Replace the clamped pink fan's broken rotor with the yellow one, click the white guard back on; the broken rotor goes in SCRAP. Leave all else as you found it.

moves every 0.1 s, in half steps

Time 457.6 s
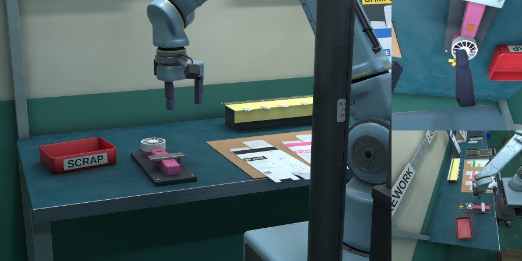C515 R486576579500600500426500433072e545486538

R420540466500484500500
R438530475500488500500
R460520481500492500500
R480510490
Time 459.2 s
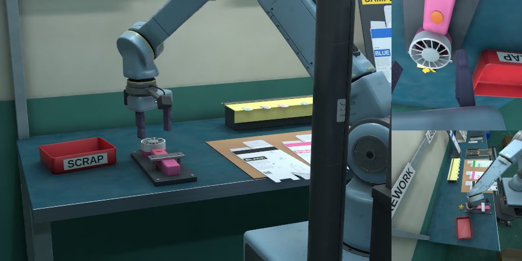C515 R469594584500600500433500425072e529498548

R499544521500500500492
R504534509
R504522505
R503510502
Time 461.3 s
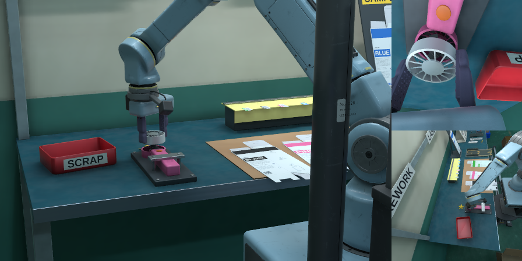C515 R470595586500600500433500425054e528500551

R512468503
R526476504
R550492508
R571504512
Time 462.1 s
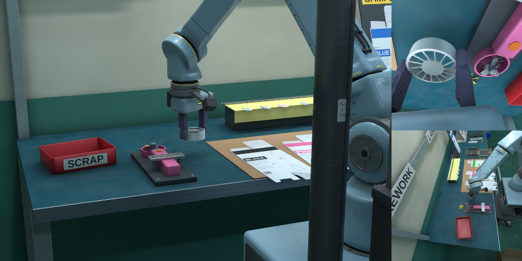C515 R493597590500600500433500425054e541492551

R518556505
R506550502
R500536500
R500522500
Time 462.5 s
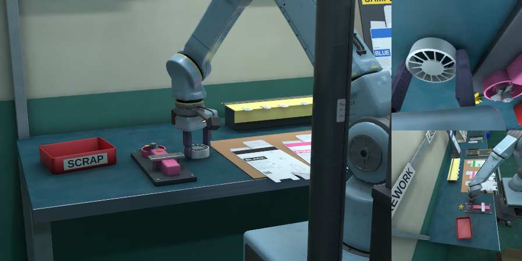C515 R495607591500600500433500426054e539496555

R500508500
hold
hold
R500504500500500500510
R500504500500500500509
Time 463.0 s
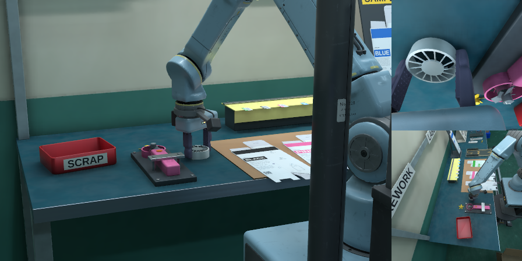C515 R495607591500600500433500426058e538496555

hold
hold
hold
hold
R497486498
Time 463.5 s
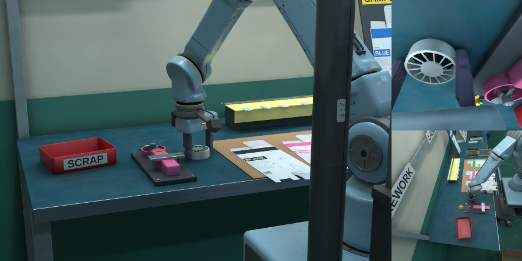C515 R495607591500600500433500426063e538497555

R496470495
R495450497
R488438500
R465450499
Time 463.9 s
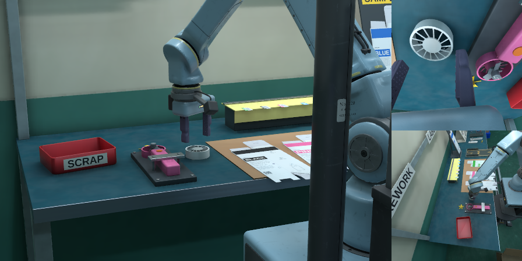C515 R493596590500600500433500426064e541493551

R438470496500500500460
R419488496498500499460
R416498494500500500460
R436502497
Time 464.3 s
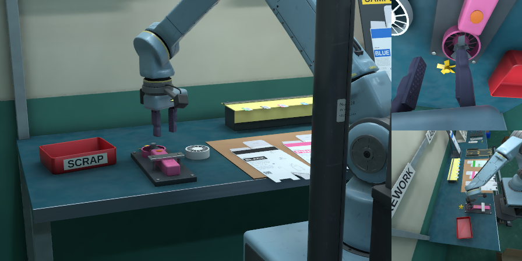C515 R476593589500600500433500425032e533497551

R461500499
R481500500500500500500
hold
R500500500
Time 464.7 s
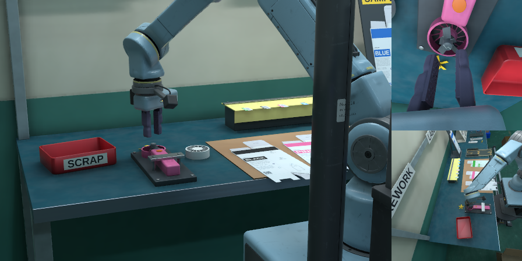C515 R472593589500600500433500425022e530499551

hold
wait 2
R502508501
R502518501
R503524502
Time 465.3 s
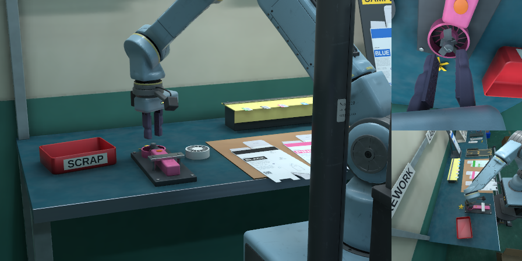C515 R472595589500600500433500425022e530500552

R503524502
R502520504
R502514504
hold
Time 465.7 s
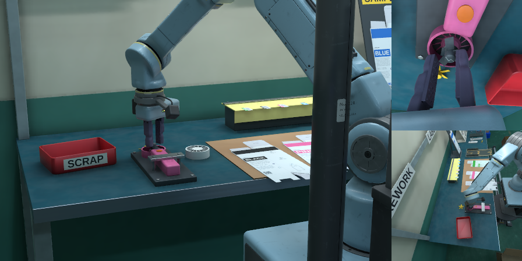C515 R473600590500600500433500425022e528501554

R500502500
R500500500500500500478
R500500500
hold
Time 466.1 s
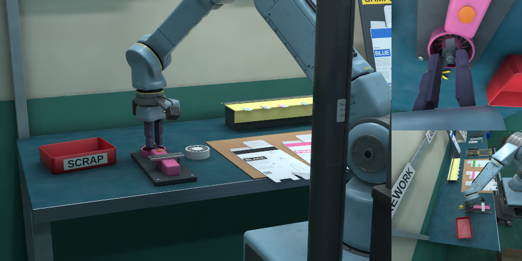C515 R473600590500600500433500425013e528501554

hold
hold
hold
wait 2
R498490499
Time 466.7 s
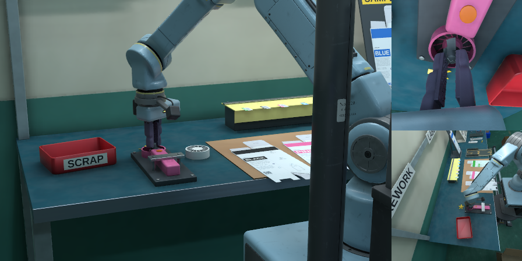C515 R473600590500600500433500425012e529501554

R498478499
R500462500
R500462500
R493466500
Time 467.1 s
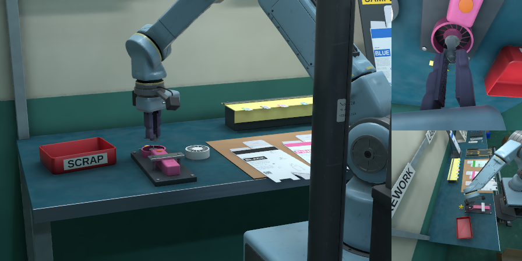C515 R473594590500600500433500425012e530499552

R479472499
R454488497
R432504495
R414510493
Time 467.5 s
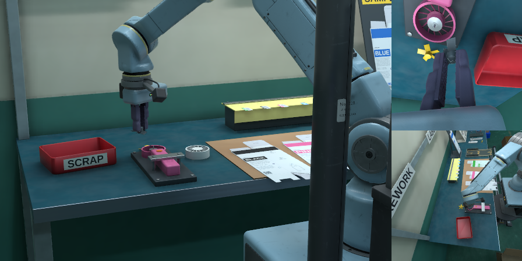C515 R464590590501600500434500425012e526502552

R404510491
R399512491
R401514492
R410512493
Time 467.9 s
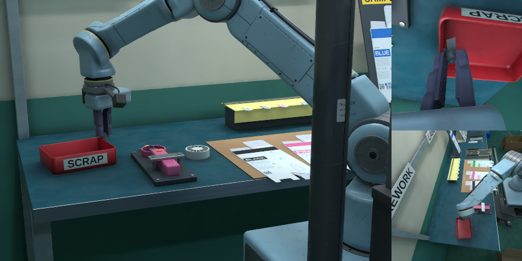C515 R443593588501600500433500425012e511516552

R422510493
R446506496
R466504497
R486500500
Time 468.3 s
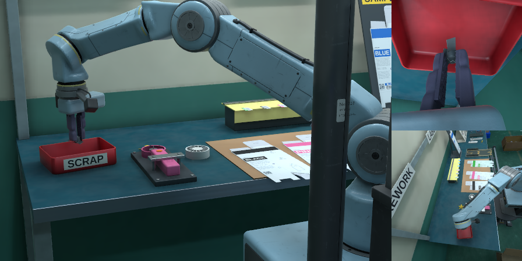C515 R430594587501600500433500425012e502528552

hold
hold
R501512498
R505526496
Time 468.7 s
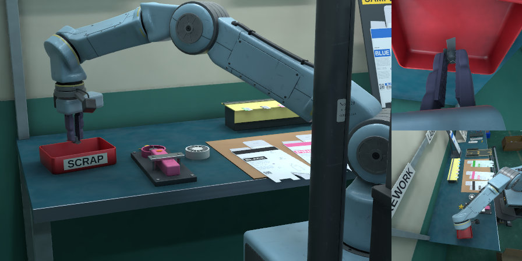C515 R429594587500600500433500425012e501529552

R505542496
R504550498
R502544497
R501524498
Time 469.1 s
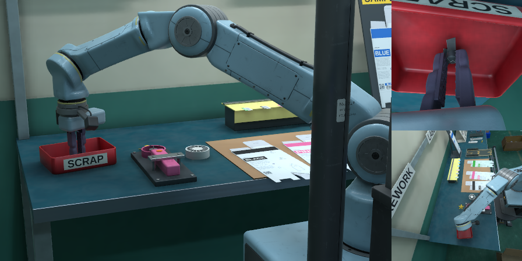C515 R430605586501600500433500425012e501530553

R500510500
hold
hold
R500502500500500500510
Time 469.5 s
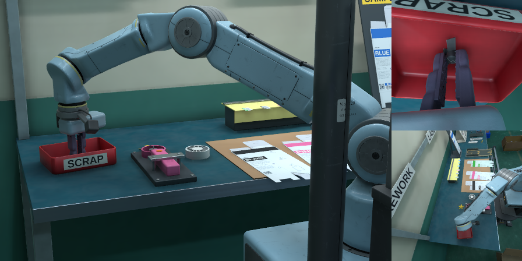C515 R430606586500600500433500425012e501531553

R500502500500500500506
hold
hold
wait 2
R500486500
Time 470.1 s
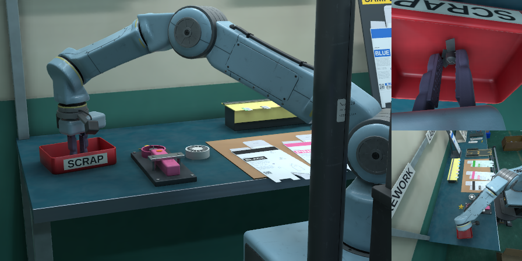C515 R430606586500600500433500425018e501531553

R498472499
R503452499
R510442504
R530454517
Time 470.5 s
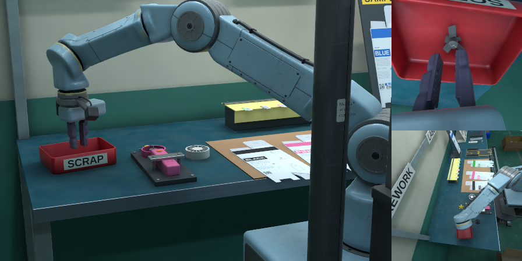C515 R431597586500600500433500425018e503527552

R549478531500500500504
R571494545
R587500550
R592504553
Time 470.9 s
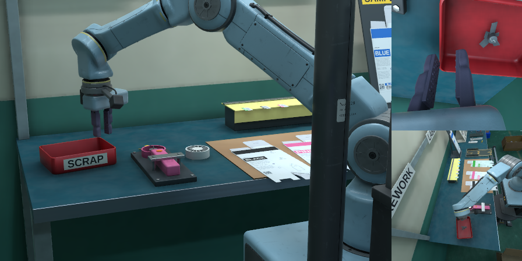C515 R445594595500600500433500425022e512517556

R590510552
R582520550
R569526541
R548524528
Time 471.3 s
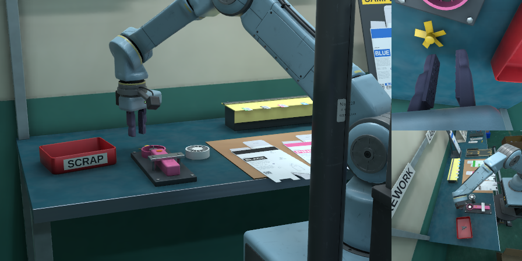C515 R463598605500600500433500425022e523512562

R529516518
R514508509
hold
hold
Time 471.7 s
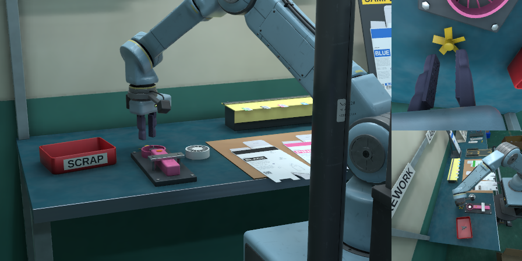C515 R467600608500600500433500425022e524511563

hold
R499510502
R499520502
R501526503
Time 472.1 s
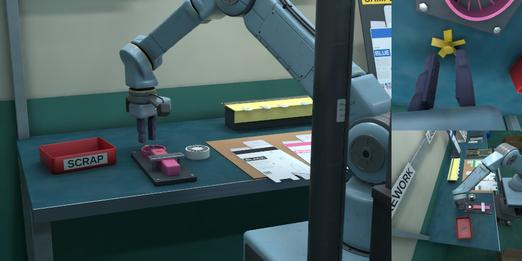C515 R467603608500600500433500425022e524512564

R501526503
R502522504
R502514504
R502506501
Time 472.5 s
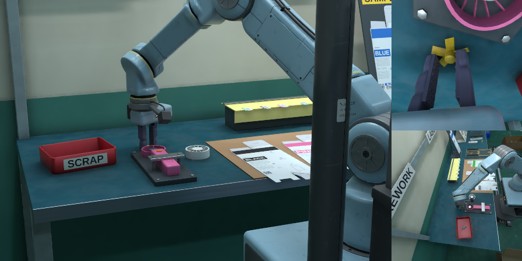C515 R468607609500600500433500425022e523514565

hold
R500500500
R500500500500500500478
hold
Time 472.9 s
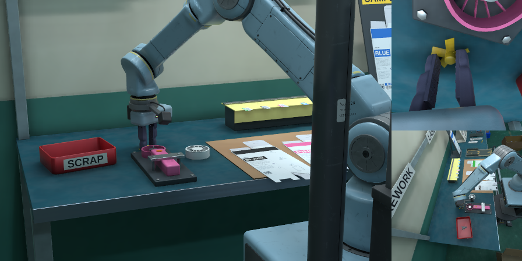C515 R468607609500600500433500425016e523515565

R500500500
hold
hold
hold
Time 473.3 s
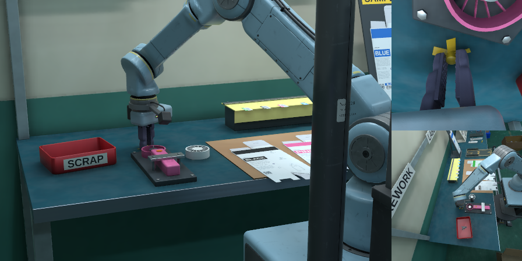C515 R468607609500600500433500425012e523515565

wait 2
R500490500
R500474500
R501452498
R502438494
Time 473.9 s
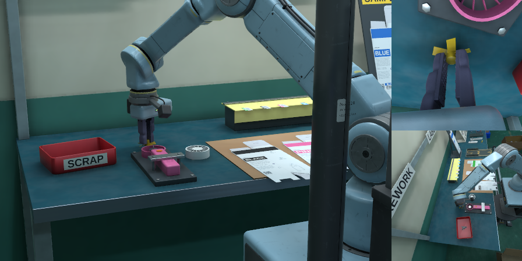C515 R468601609500600500433500425012e524512564

R506444475
R513458456
R519476436
R521492430
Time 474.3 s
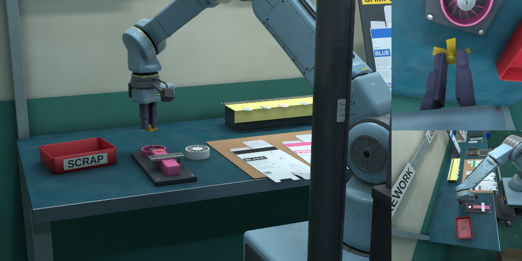C515 R470592602500600500433500425012e529503557

R517504440
R511512460
R507520481
R502522494
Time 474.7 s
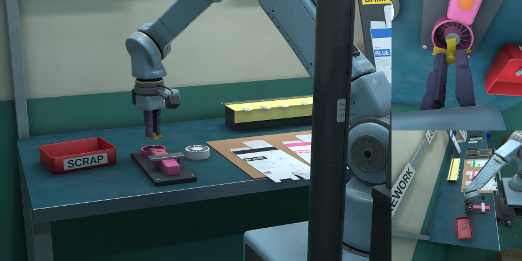C515 R473594590500600500433500425012e530499552

R500516500
hold
hold
hold
R500506500
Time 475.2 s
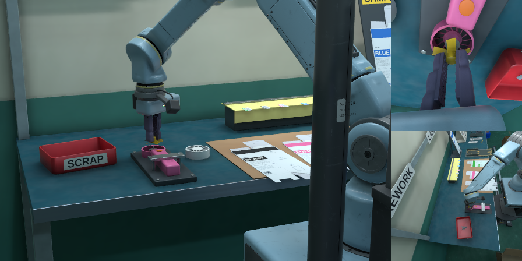C515 R473596590500600500433500425012e530500553

R500510500
R500514500
R500514500
R499512502
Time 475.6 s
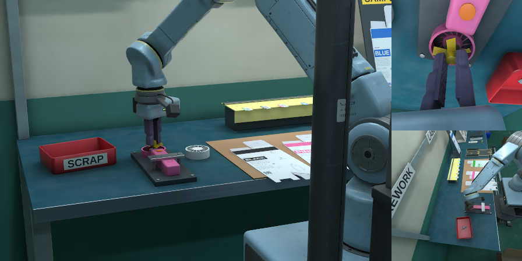C515 R473599590500600500433500425012e529501553

R499508502
R500504500
hold
hold
R500508500
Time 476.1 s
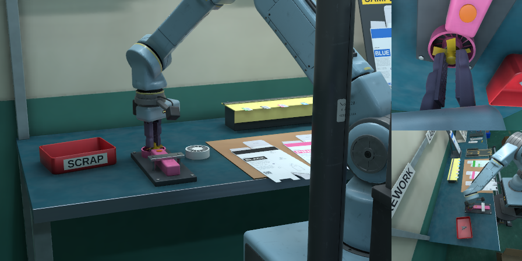C515 R473600590500600500433500425012e528501554

R500516500
R500526500
R500538500
R500542500
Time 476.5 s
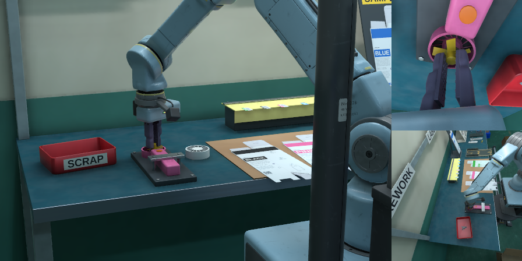C515 R473600590500600501433501426012e528502554

R500548500
R500550500
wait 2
R500538500
R498524499
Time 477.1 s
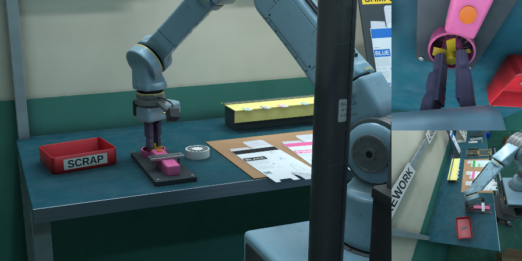C515 R473600590500600501433501426012e528502554

R498512499
R498500499
R499498497
hold
hold
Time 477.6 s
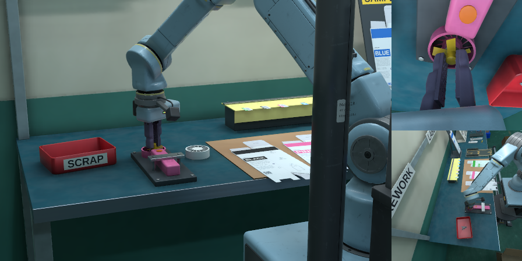C515 R473600590500600500433500426012e528502554

R498498499498498499510
R498498499498498499507
R500498500500500500500
hold
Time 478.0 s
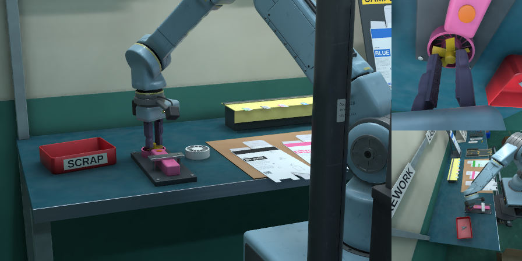C515 R473600590500600500434500425019e528502554

hold
R500502500
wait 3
R499500497
R498496496
R497488498
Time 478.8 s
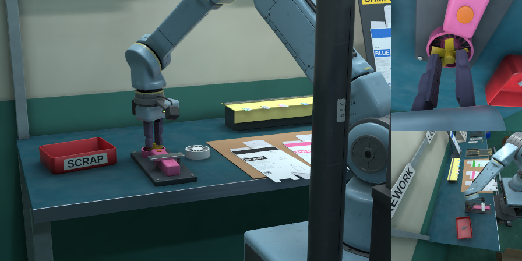C515 R473599590500600500433500425019e528501554

R501478498
R511472498
R525472497500500500540
R553484495500500500540
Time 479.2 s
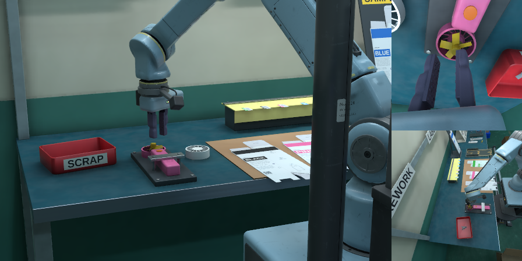C515 R477594589500600500434500425026e532498552

R575500493500500500540
R581510492500500500540
R574514492
R555514495
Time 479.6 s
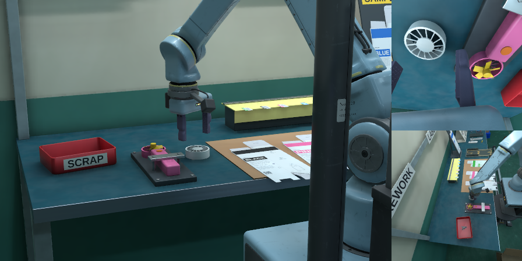C515 R493596588500600500433500425072e541492549

R533510497
R515506498
hold
hold
hold
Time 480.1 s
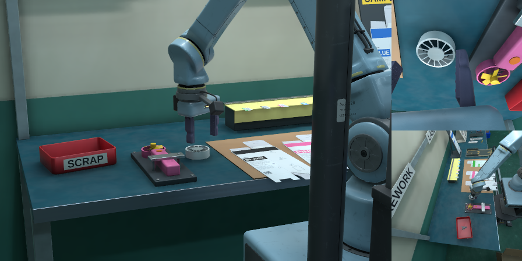C515 R496597587500600500434500425072e543491549

R493508507
R487518513
R489534514
R495542511500500500492
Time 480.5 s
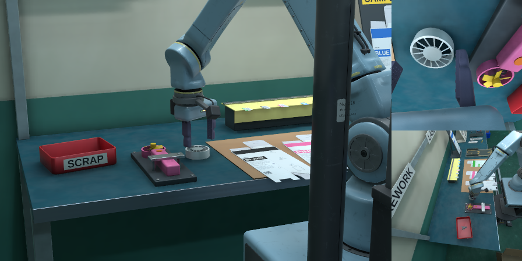C515 R494601589500600500434500425072e540494552

R499538509
R503524507
hold
hold
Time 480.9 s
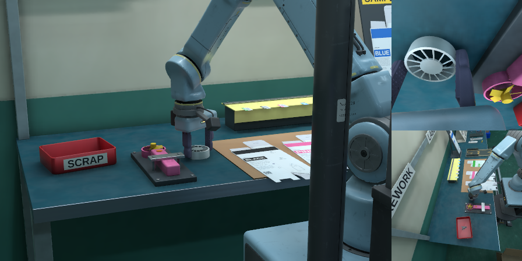C515 R495607591500600500434500425064e538496555

hold
R500500500500500500460
R500500500500500500460
R500500500500500500460
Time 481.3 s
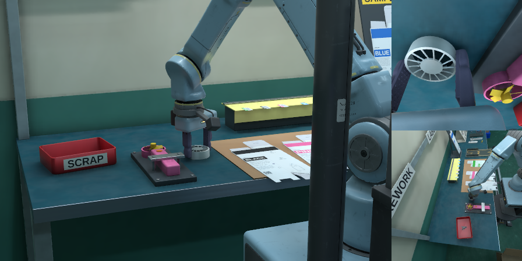C515 R495606591500600500433500425055e538496555

R500500500500500500460
R500500500500500500490
R500500500500500500490
R500500500500500500490
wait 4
